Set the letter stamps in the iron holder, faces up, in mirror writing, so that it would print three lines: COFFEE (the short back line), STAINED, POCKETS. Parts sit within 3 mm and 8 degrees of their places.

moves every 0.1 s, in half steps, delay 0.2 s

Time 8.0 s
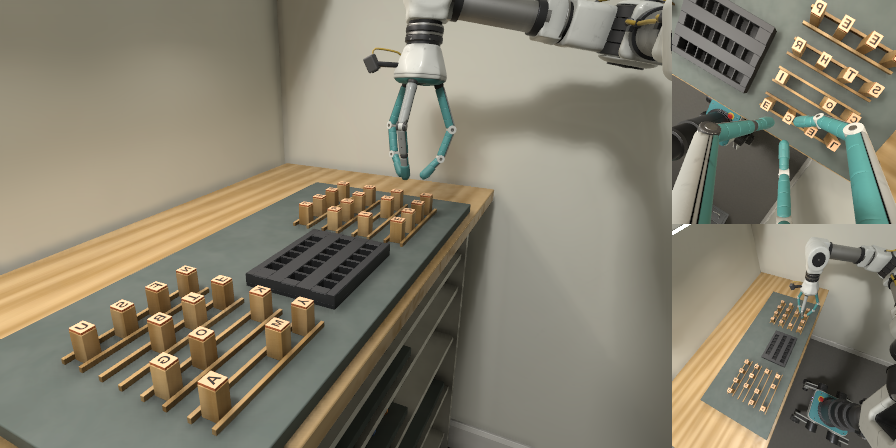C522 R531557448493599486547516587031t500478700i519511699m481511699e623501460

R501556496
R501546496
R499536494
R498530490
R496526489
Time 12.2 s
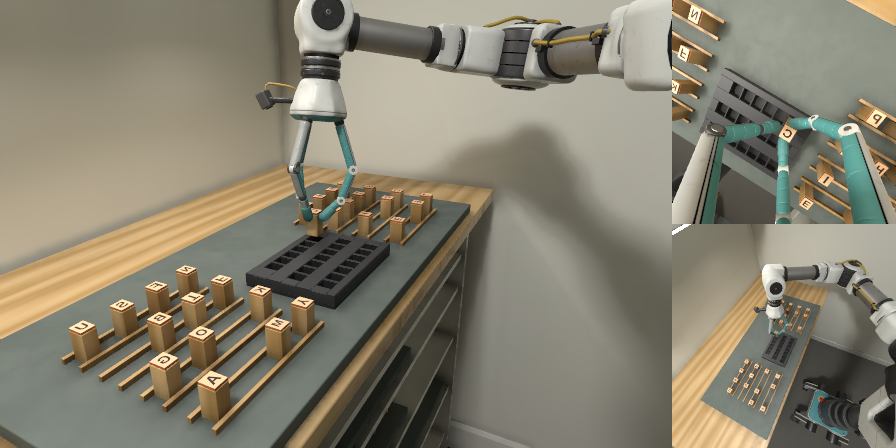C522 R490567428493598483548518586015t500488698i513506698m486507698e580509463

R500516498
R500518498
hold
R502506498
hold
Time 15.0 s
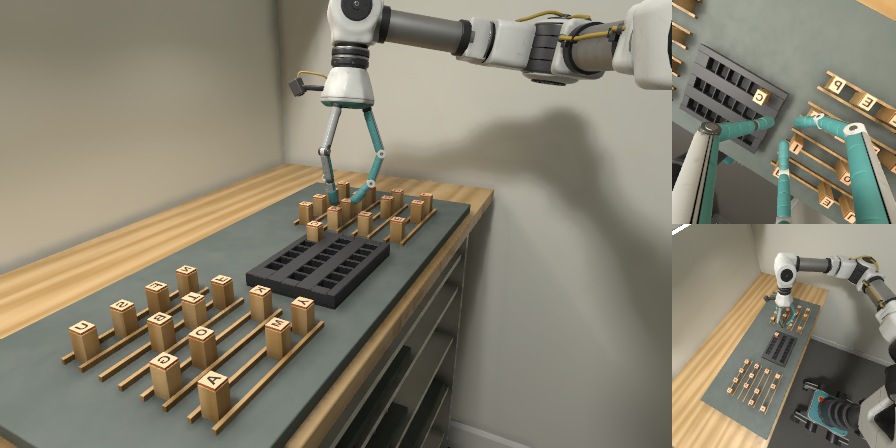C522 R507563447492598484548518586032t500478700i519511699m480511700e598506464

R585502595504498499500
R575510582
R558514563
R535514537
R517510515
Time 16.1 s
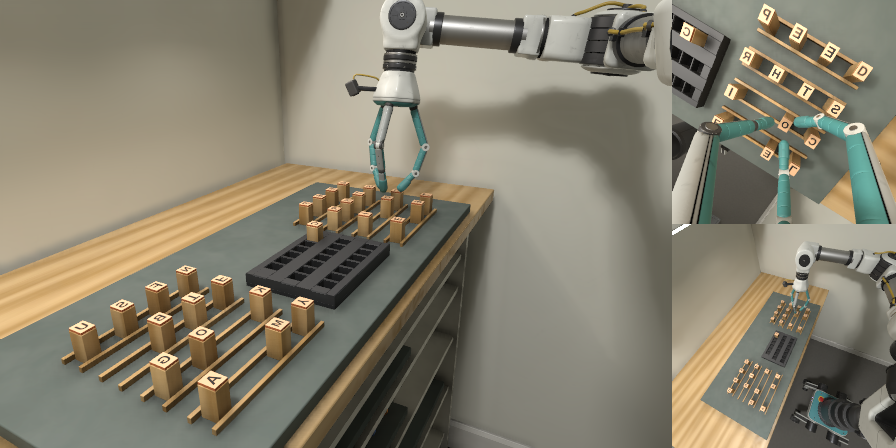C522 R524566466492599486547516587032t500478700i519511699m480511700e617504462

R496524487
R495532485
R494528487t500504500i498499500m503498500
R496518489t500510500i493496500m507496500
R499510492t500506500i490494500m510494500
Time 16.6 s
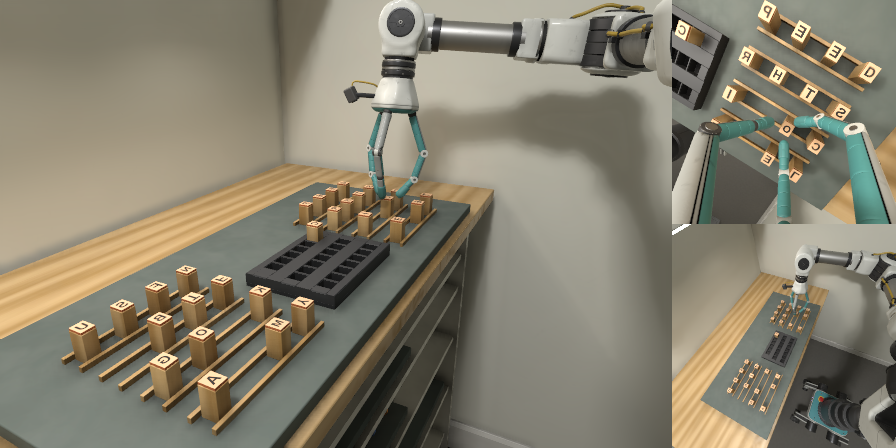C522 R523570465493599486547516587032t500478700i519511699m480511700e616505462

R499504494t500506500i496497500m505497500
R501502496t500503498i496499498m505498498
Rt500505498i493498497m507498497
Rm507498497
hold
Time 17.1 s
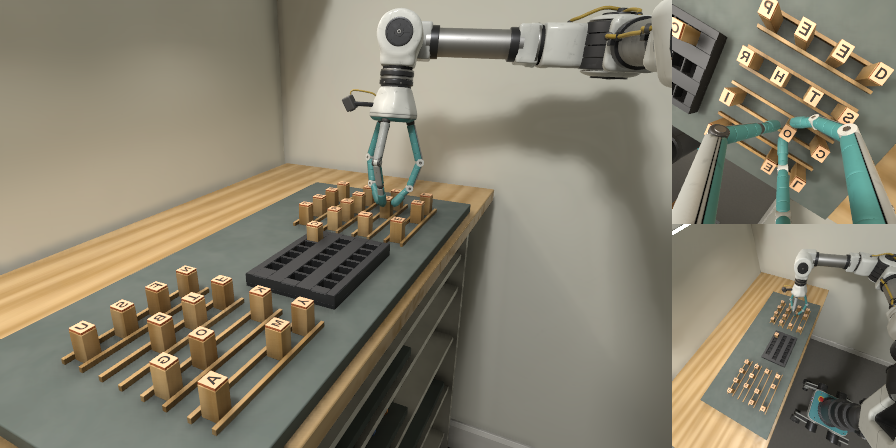C522 R523572464492599486547516587016t500489699i516507700m485506700e616505462

R502494498
R502478498
R499458496
R494434489
R484422476
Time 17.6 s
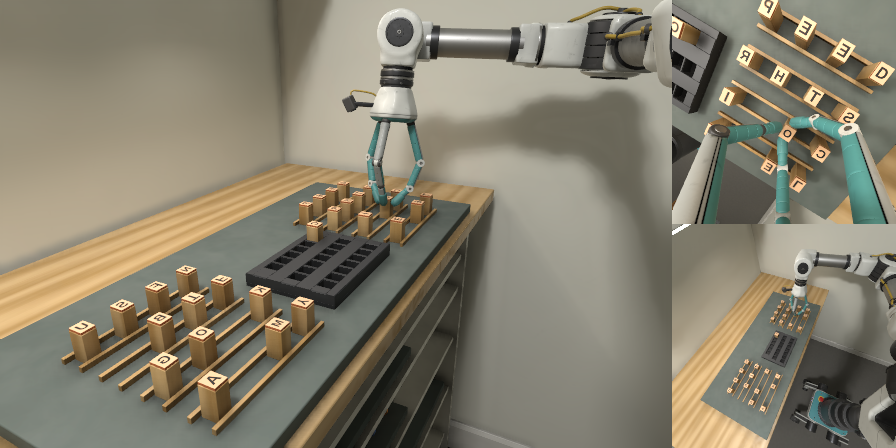C522 R523571464492599486547516587015t500491698i515507699m486506699e616505462

R463430452
R441450427
R423472408e423502511
R417486399
R417492395
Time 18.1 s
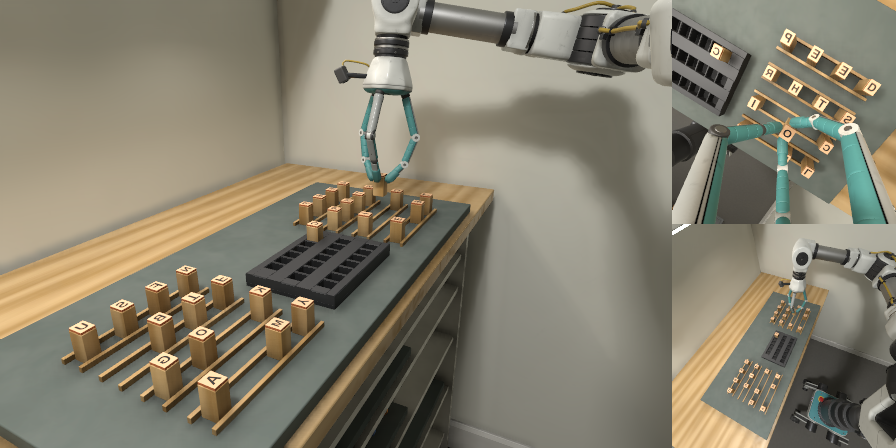C522 R514558454492599486547516587015t500491698i515507699m486506699e606504464

R417496395
R417498395
R417500397
R427500407
R438504422
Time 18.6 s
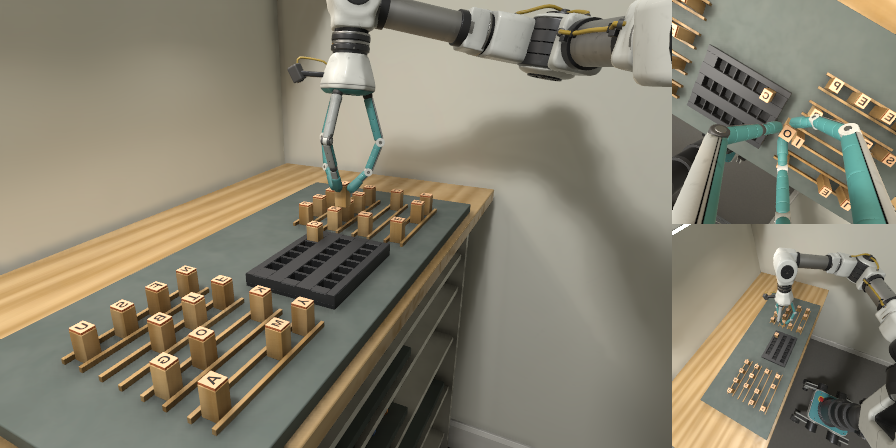C522 R498558435493599486547516587015t500491698i515507699m486506699e585506464

R461504448
R479504471
hold
hold
hold
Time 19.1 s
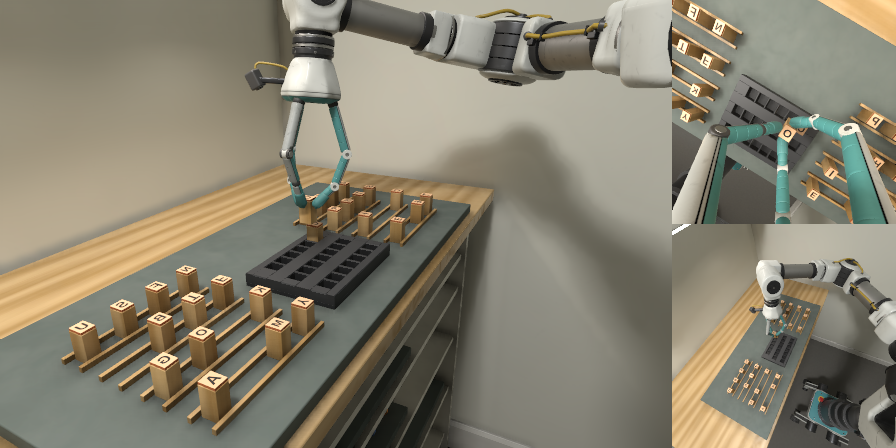C522 R487559422493599486547516587015t500491698i515507699m486506699e574507462

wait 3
R502498498
hold
hold
R504510497502498502500
R504524499503494504500
R504536499e519512503
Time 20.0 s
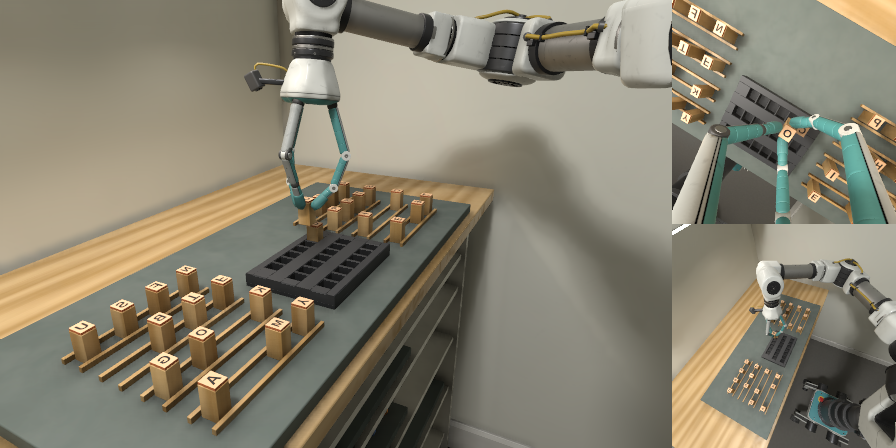C522 R487559423492599486547516587015t500491698i515507699m486506699e574507462

R502538500e519510503
R500532498
R502524498500500502500
R502518498
R502516498
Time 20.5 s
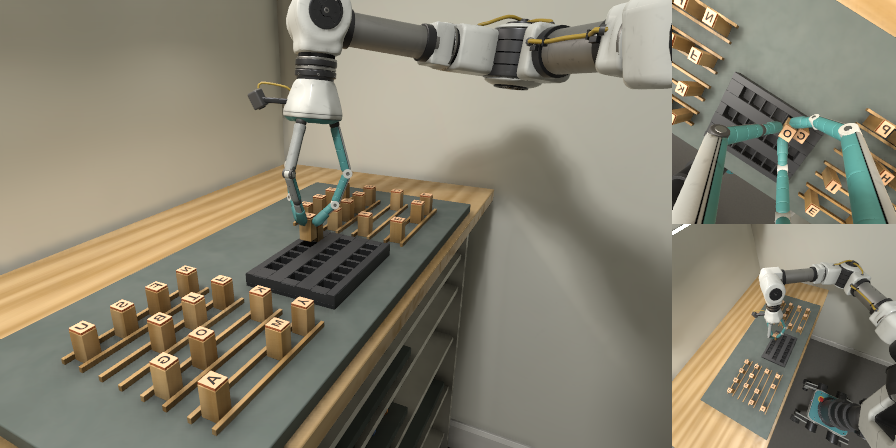C522 R488567423491599487544516588015t500491698i515507699m486506699e576509462

R502518498
R499518496
R499512496
hold
R502500498
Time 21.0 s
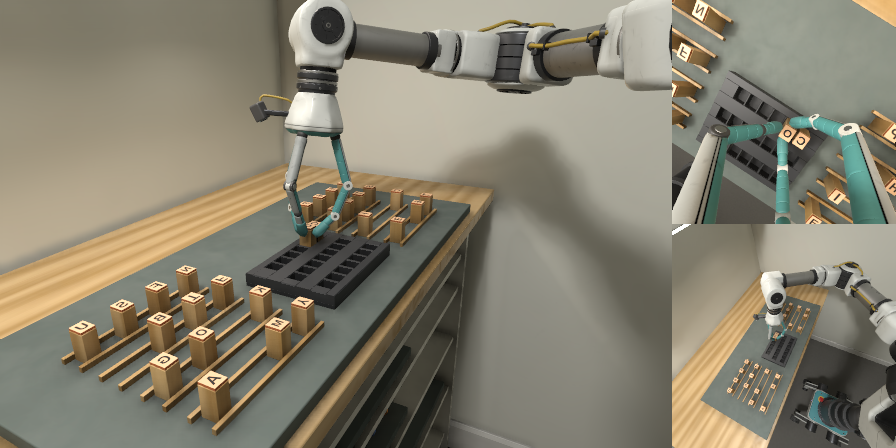C522 R488571423490599487544516588015t500491698i515507699m486506699e577511462

hold
hold
Ri496499499m503500499
Ri500501500m500501500
Rt500499500i501501500m499501500
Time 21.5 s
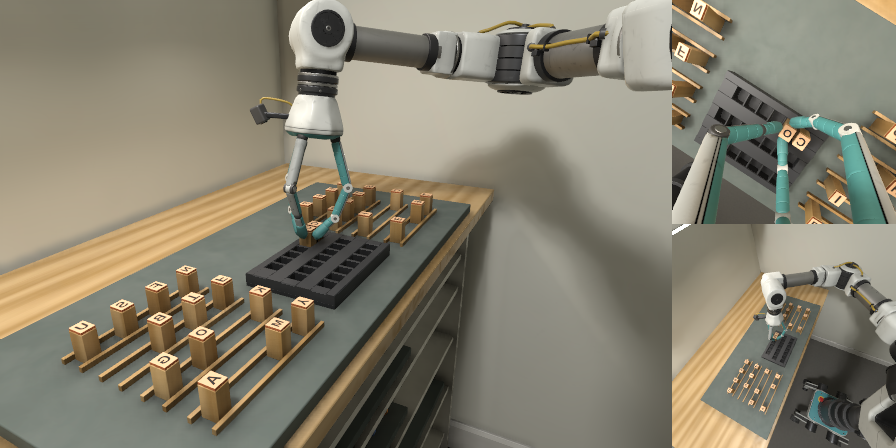C522 R488571423490599487544516588015t500491698i516507699m485506699e577511462

Rt500498500i501501500m499501500
Rt500497500i502501500m498501500
Rt500497500i502502500m498501500
Rt500491501i504504500m496503500
Rt500491501i502503500m498503500
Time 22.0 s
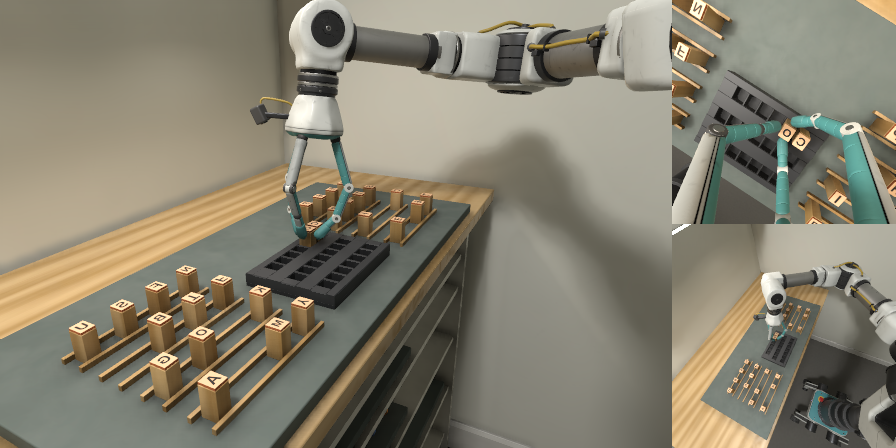C522 R488571423490599487544516588021t500488698i518508700m483507699e577511462

Rt500493501i500501500m499503500
Ri499500500
R499488496
R499470496
R496458490500506500500
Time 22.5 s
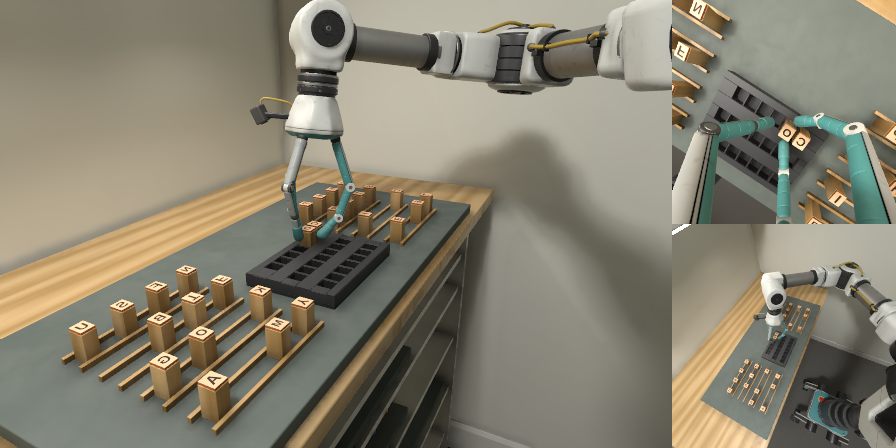C522 R488571423490599487544516588031t500478699i520511700m481511699e577511462

R491454481500518500500
R484464468500540500500
R478476457500566498500
R475486450500592498500
R473490448500612500500
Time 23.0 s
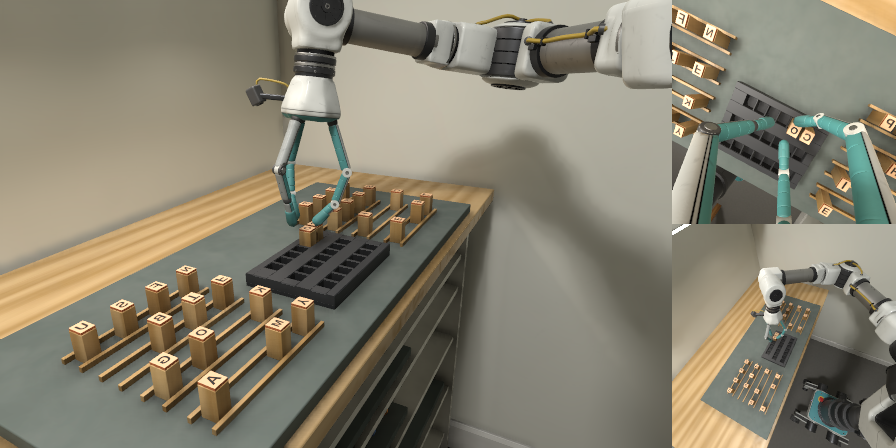C522 R485563418488599489566516574031t500478699i520511700m481511699e574508462

R470494446500622500500
R470496446500628500500e442490484
R470498446498630500500
R470498446500630500500
R470498446498630500500
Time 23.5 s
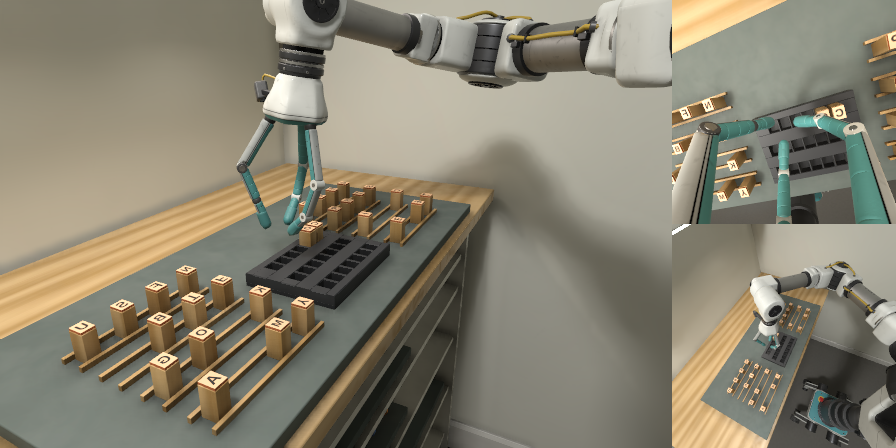C522 R479563409484599501599516504031t500478699i520511700m481511699e561507458

R468498447500630500500
R466496447500630502500e415488456
R466496447500630502500e416470452
R467498449500630502500e422452451
R467498449500628500500e428448450
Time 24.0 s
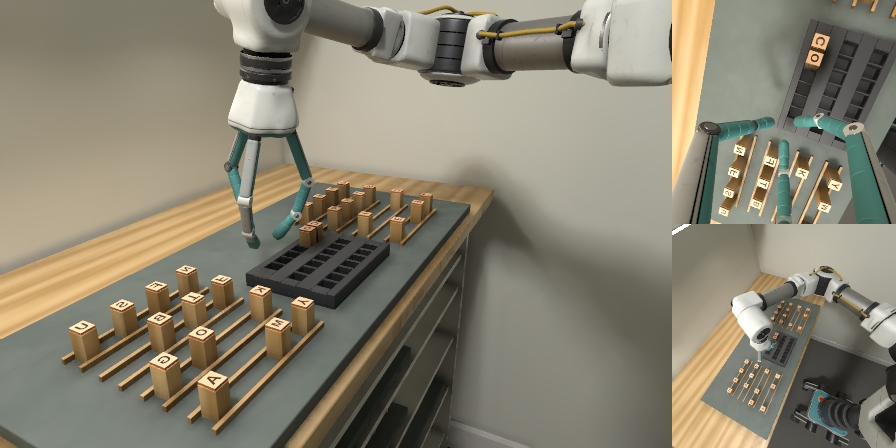C522 R472563400491599513561516422031t500478699i520511700m481511699e543504449

R467500451500626500500e434454448
R467500451500622502500e440474449
R467504453500608502500e449494454
R472512454500586502500
R477514463500558502500
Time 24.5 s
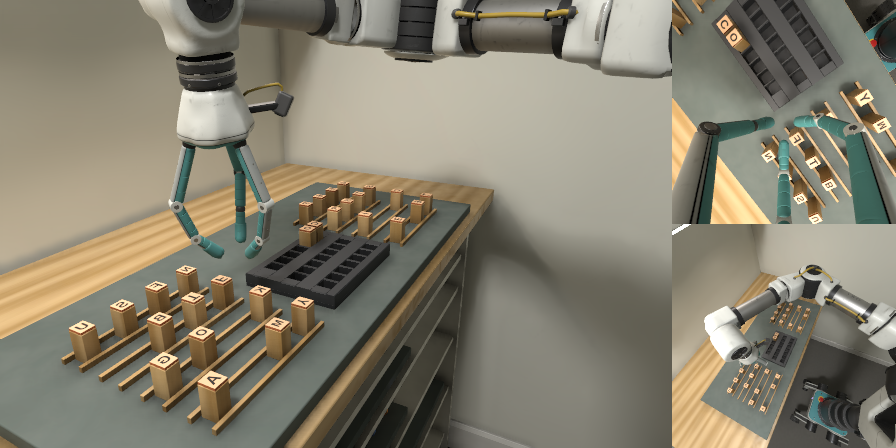C522 R466563390504599516477516404031t500478699i520511700m481511699e528496438

R488514476
R494508489500512502500
hold
hold
R502498498
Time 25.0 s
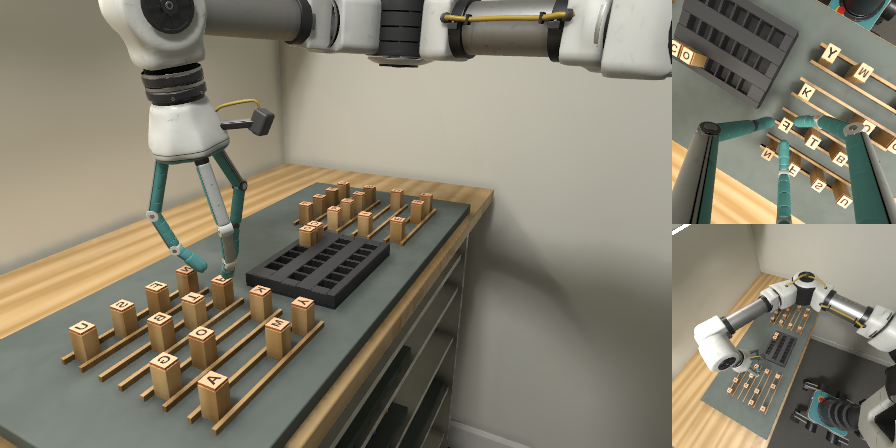C522 R463566385507599514453516413031t500478699i520511700m481511699e524498434

R502498498500500500500
hold
R502500498
R504512501
R507524503
R507530507
R505528505t500503500i497499500m502499500
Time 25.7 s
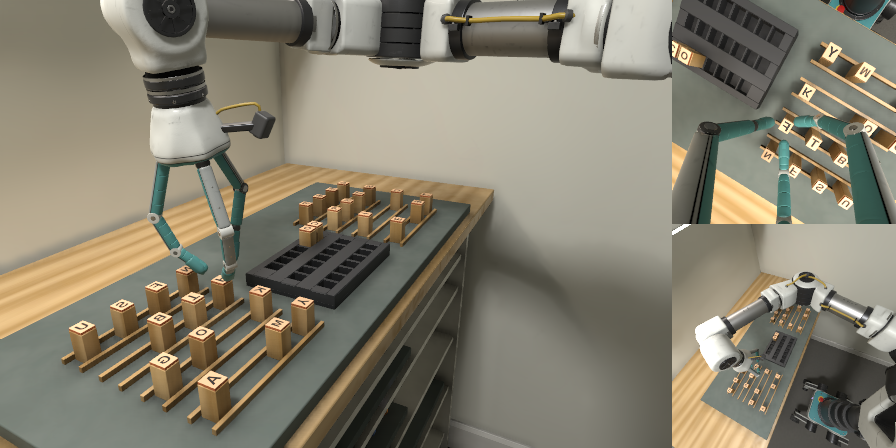C522 R463568386507599514453516413031t500478699i520511700m481511699e524499434

R505520503t500508500i492496500m507496500
R504512501t500511500i490494500m510494500
R502506500t500504498i495497498m505497498
Rt500501498i494498497m506498497
hold
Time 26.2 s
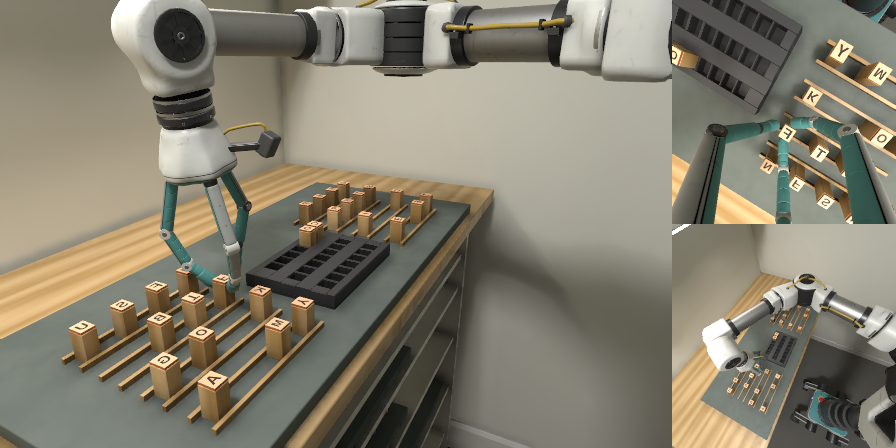C522 R464572387507599514453516413017t500487698i515507699m485507699e525501435

hold
hold
R502494498
R502478498
R502458498
R502444500500494500500
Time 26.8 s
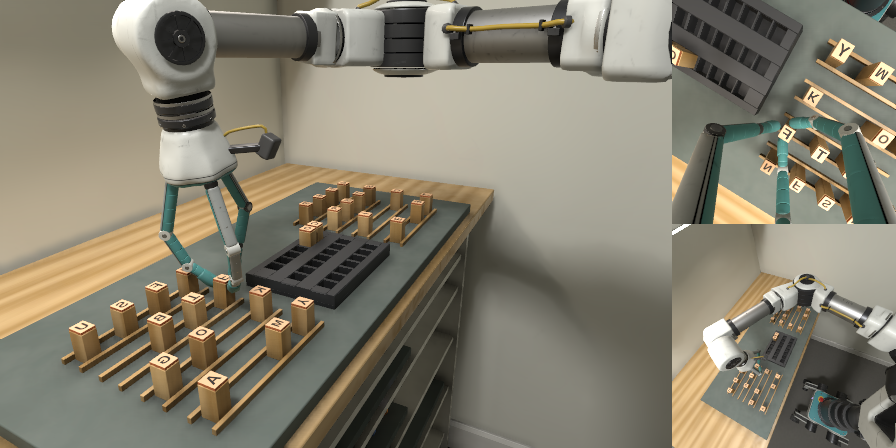C522 R464572387507599514453516413017t500487698i515506699m485507699e525501435

R504440501500486500500
R510448508500462500500
R515454516500436500500
R524464524500408500500
R528474532500388500500
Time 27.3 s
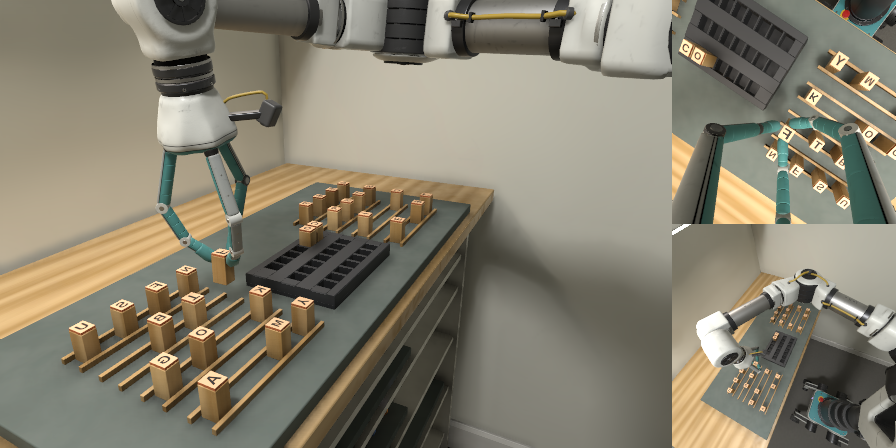C522 R465561389505599515470516406017t500487698i514506699m485507699e527496437

R531482537500376500500
R531488539502370500500
R533492541502368500500
R533496541502366500500
R532498541500368500500
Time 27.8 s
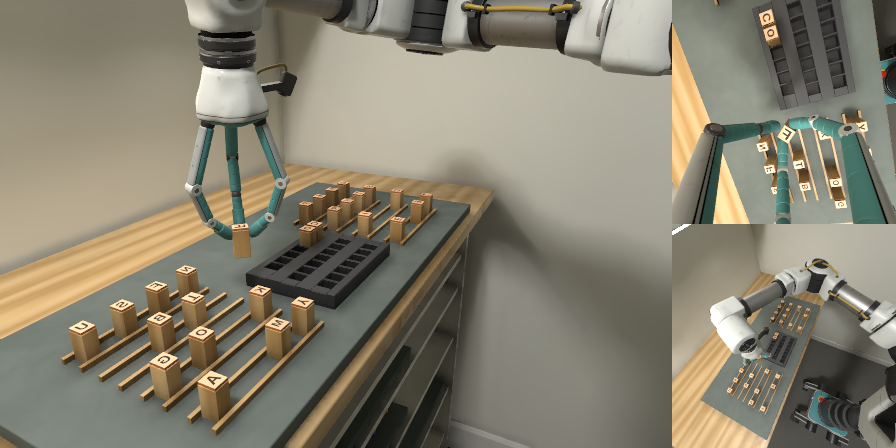C522 R470557396491599513553516417017t500487698i514506699m485507699e541494448

R532498541500368500500e587510546
R530498542500368500500
R530498544502366500500
R528498544502366500500
R526498542500368500500
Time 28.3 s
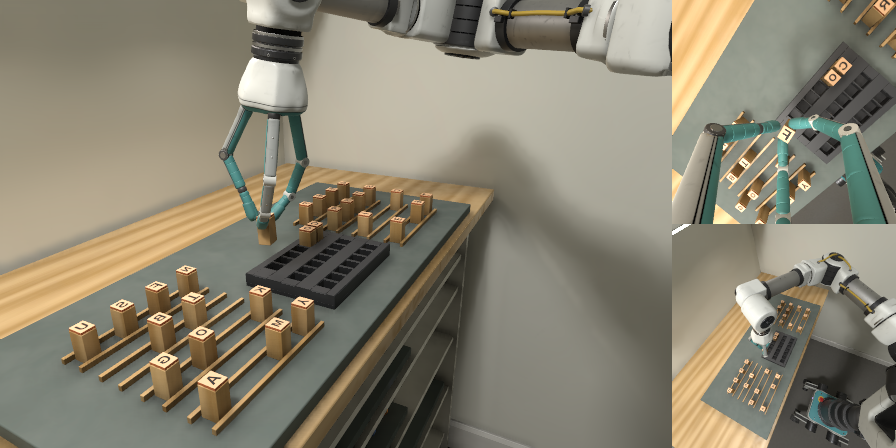C522 R476557404484599502598516487016t500487698i514506699m486506698e558496457

R526498542500372500500
R527500540500378500500
R527500540500398500500
R525502538500424500500
R519504527500454500500
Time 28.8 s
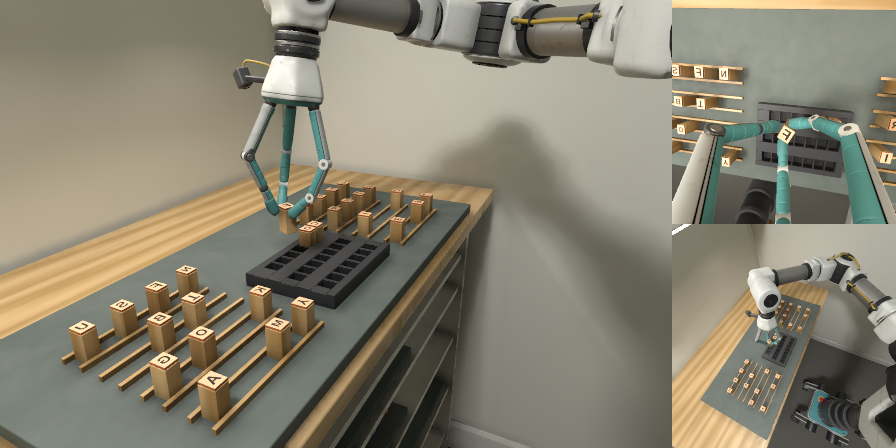C522 R482558414490599488564516575016t500487698i514506699m485506699e568500461

R513504514
hold
R502498500
hold
hold
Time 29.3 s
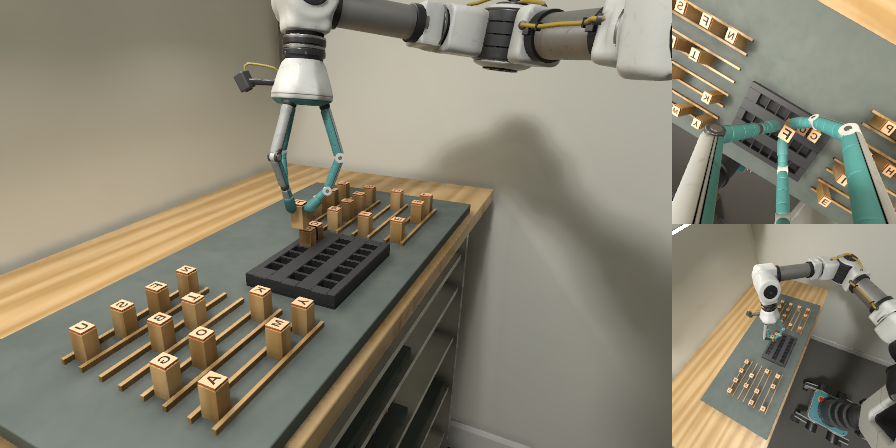C522 R485559418493599486547516587017t500487698i515506699m485507699e571501461

hold
R500512500497500505500
R500528502495500507500
R502540502495500505500
R502542500496500503500
R502534498e511510502
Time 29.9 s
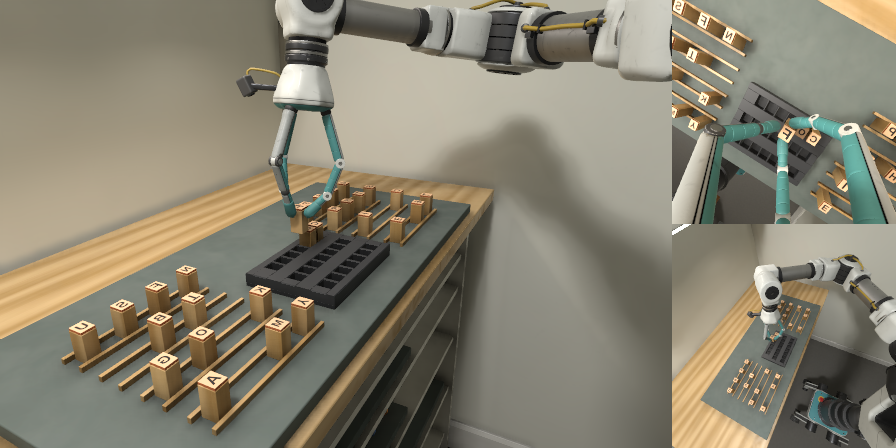C522 R485562418490598484547519586017t500487698i515506699m485507699e573504462

R502526498
R502518498
R499514496
R499518496
R500518498
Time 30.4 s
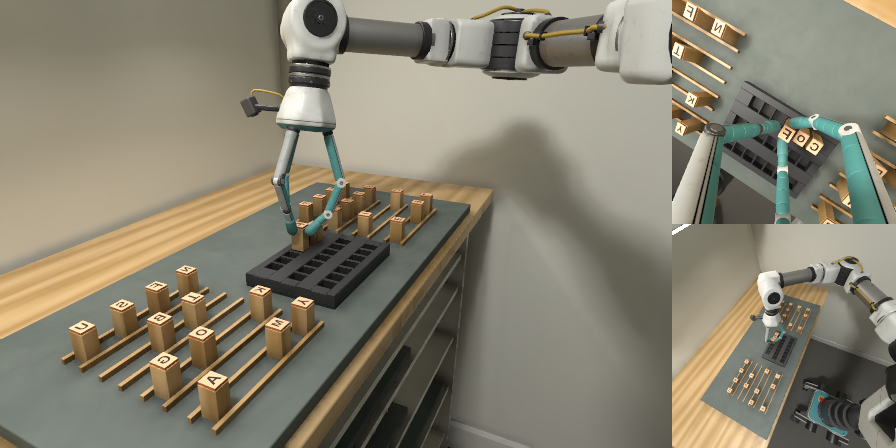C522 R485568418490598483547520586017t500487698i515506699m485507699e574505462

R502514498
hold
hold
hold
hold
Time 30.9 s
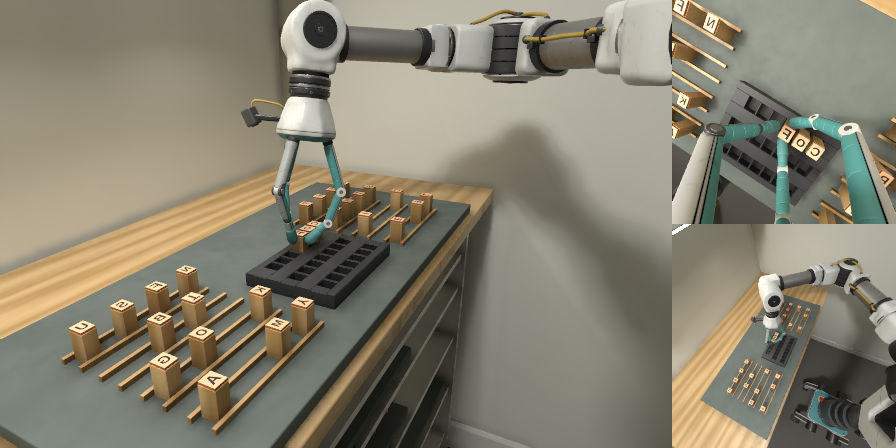C522 R485571418490598483547520586017t500487698i515506699m485506699e575506462

hold
Rt500497501i498501499m503501499
Rt500493501i502504500m498503500
Rt500491502i504505501m496505501
Rt500494501i504504501m496504501
hold
R500490498
R499472496
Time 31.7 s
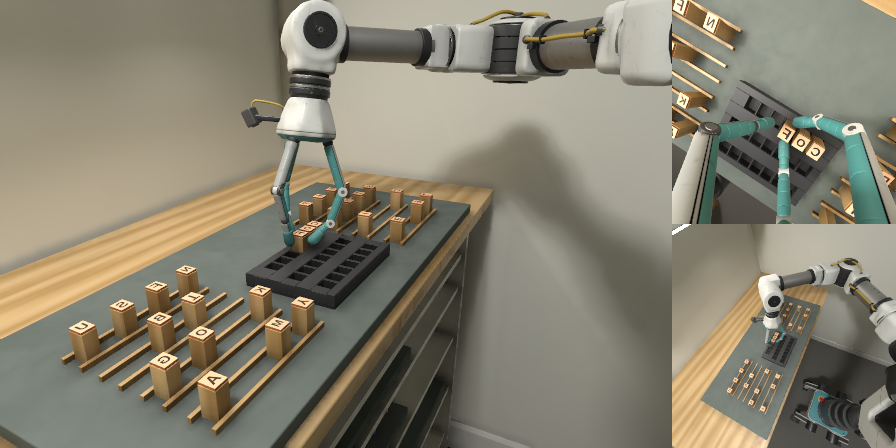C522 R485571418490598483547520586031t500478699i519511699m481511699e575506462

R490454488
R465448463
R434456438
R410472416502500498500
R398486406504500497500
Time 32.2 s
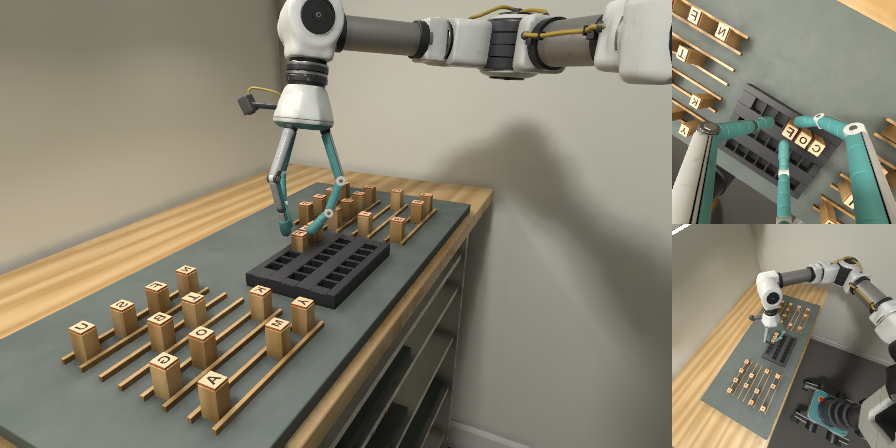C522 R482565415490598483547520586032t500478699i520511700m480511699e568504461

R395494400
R395498400504500499500e379490436
R395498400504500499500
R400500406
R412508414504500499500
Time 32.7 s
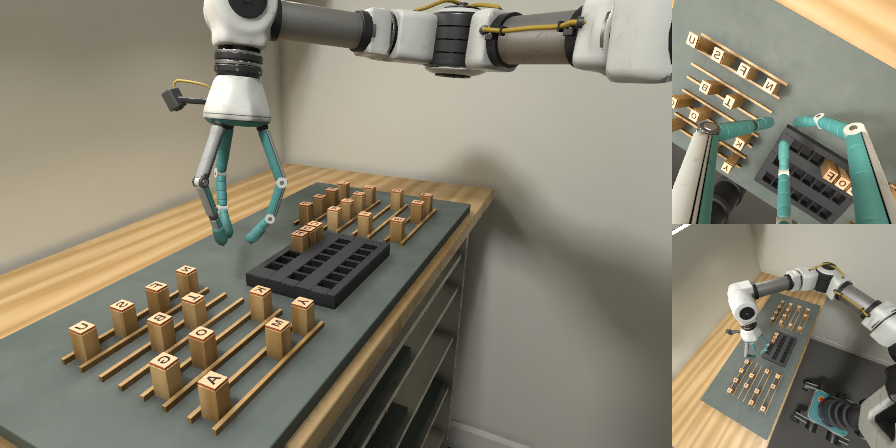C522 R460563396492598485547517586032t500478699i520511700m480511699e540502448

R430516433
R456516459
R480510479
R497504492
hold
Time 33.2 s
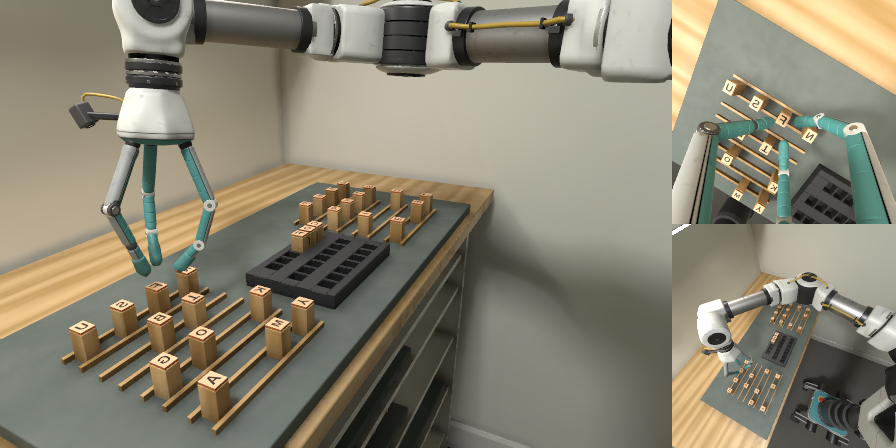C522 R444565382493599487547515587032t500478699i520511700m480511699e526502436

hold
hold
R499512492
R496526489
R496534487
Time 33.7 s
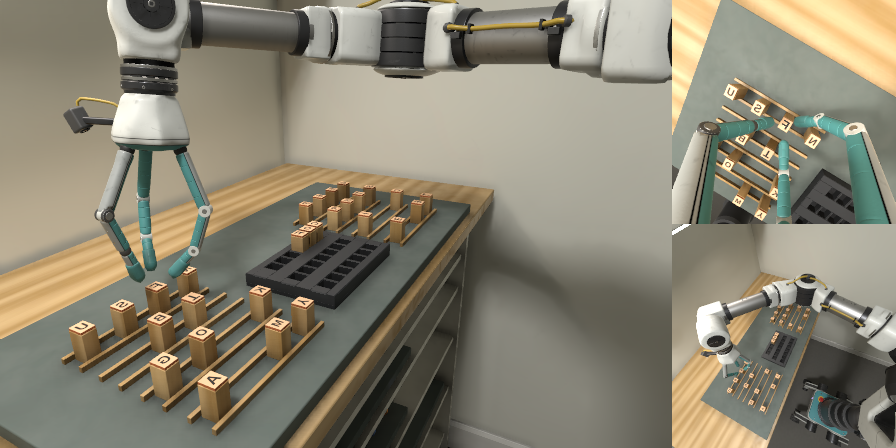C522 R444566382493599486547515587032t500478699i520511700m480511699e526502436

R494530489t500503500i498499500m502499500
R496520490t500508500i493496500m507496500
R499512492t500511500i490494500m510494500
Rt500503499i496498499m504498499
Rt500501498i494498497m506498497
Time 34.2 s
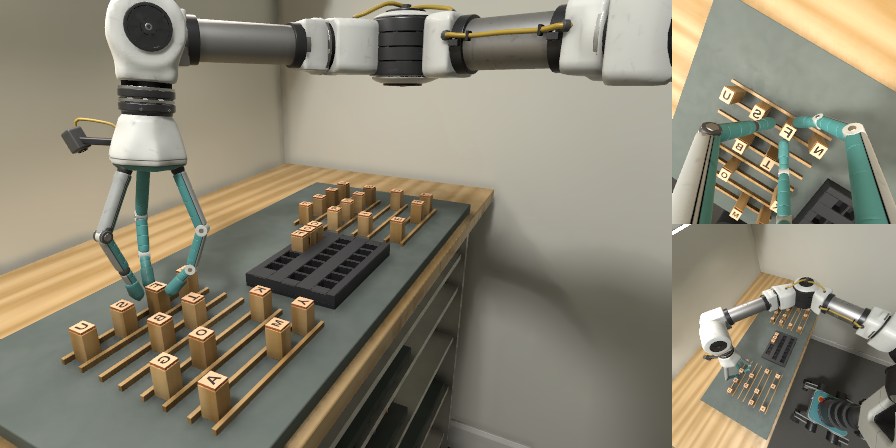C522 R443572380493599486547515587022t500484699i516509700m484509700e525505435

Ri494498497
hold
hold
R502496498
R502480498
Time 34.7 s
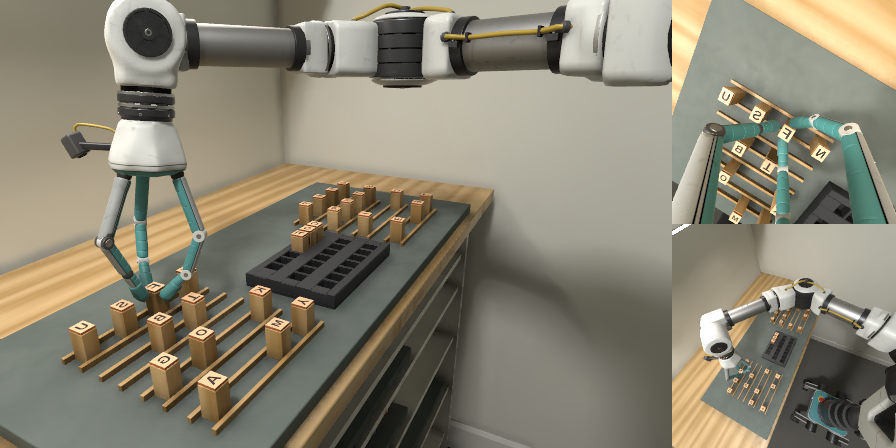C522 R443572380493599486547515587017t500487697i515506699m485507699e525505435

R502462498
R506438501
R514424510
R538428530
R566444552
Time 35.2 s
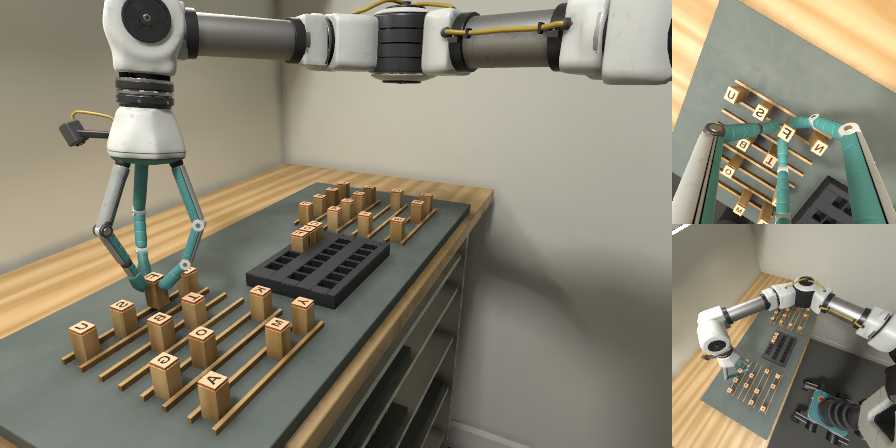C522 R444564380492599486547515587017t500487697i515506699m485507699e525501435

R585468570
R595484579
R597494579
R597498579
R597498577
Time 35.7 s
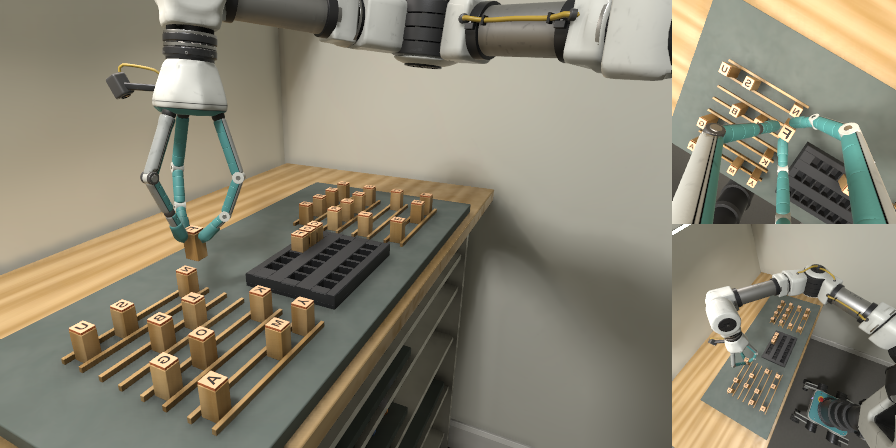C522 R460557394492599487547516587017t500487697i515506699m485507699e542499449

R595498577
R585500568e601502543
R571504557e585500532
R547506537
R525504518
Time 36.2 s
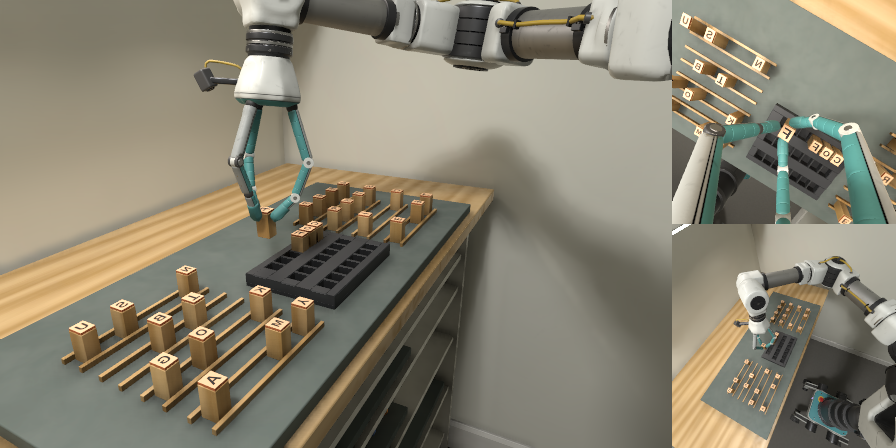C522 R477558409492599486547516587017t500487697i515506699m485507699e563500459

hold
hold
hold
hold
hold
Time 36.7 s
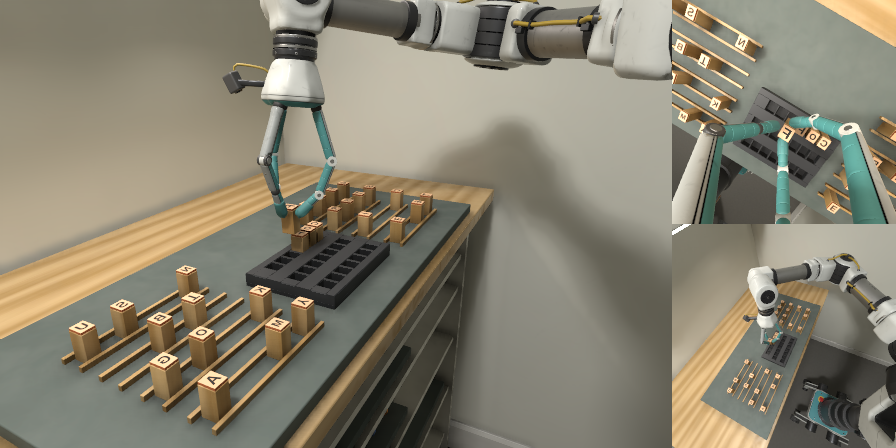C522 R482559413493599486547515587017t500487697i515506699m485507699e566500460

R502512500497502505500
R504526501495504509500
R504540501
R504540499
R502534498498500502500
R500526498
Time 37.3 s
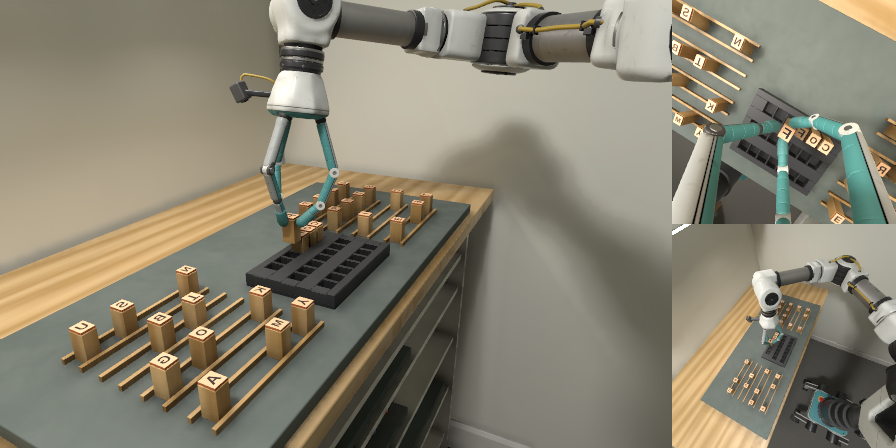C522 R482564413489598485548519586017t500487697i515506699m485507699e570503461

R502518498
R501516496
R501518496
R499518496
R500512498
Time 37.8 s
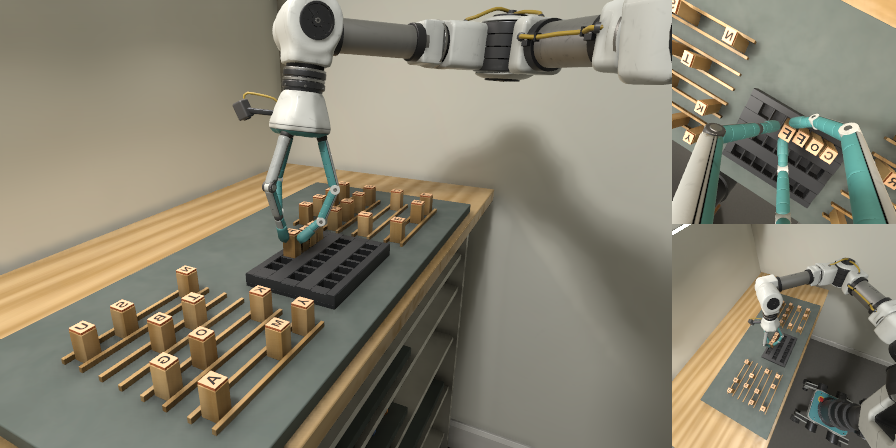C522 R482570413488598484548520586017t500487697i515506699m485507699e571506461

R500506498
hold
hold
hold
hold
hold
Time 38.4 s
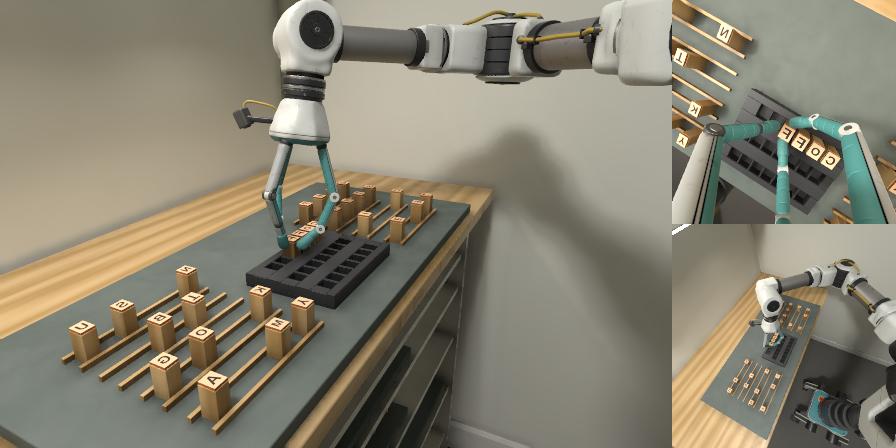C522 R482571413488598484548520586018t500487698i515506699m485507699e571507461

hold
Rm505499499
Rt500497501i498501499m502501499
Rt500493501i502504500m498503500
Rt500491502i504505501m496504501
Ri504504501m496504501
hold
R502490498i501501500m499501500
R502474498
